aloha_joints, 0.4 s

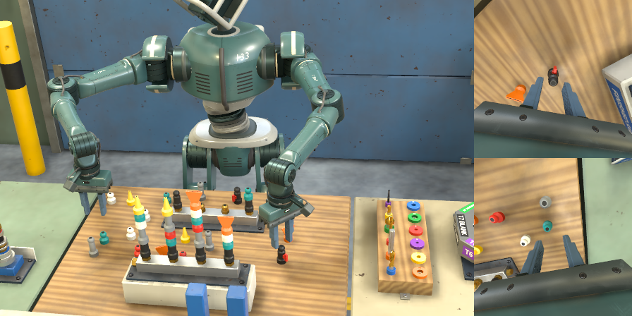R joints 91 53 -95 82 -89 86 -146, 522 -340 107, -1 -1 -100, -10 -100 1, 36. L joints 88 18 -98 48 -85 82 -112, 620 175 73, 0 0 -100, 62 -78 0, 35. Torso joints 441. Base. Camera 2057 207 1179, -86 -8 -51, -6 100 -6
[1.533, 0.312, -1.716, 0.830, -1.490, 1.428, -1.955, 0.32, 1.589, 0.929, -1.666, 1.433, -1.553, 1.502, -2.542, 0.33, 0.441, 0.000, 0.000, 0.000]

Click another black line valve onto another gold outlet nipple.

[1.481, 0.294, -1.725, 0.797, -1.505, 1.378, -1.927, 0.32, 1.589, 0.929, -1.666, 1.433, -1.553, 1.502, -2.542, 0.33, 0.441, 0.000, 0.000, 0.000]
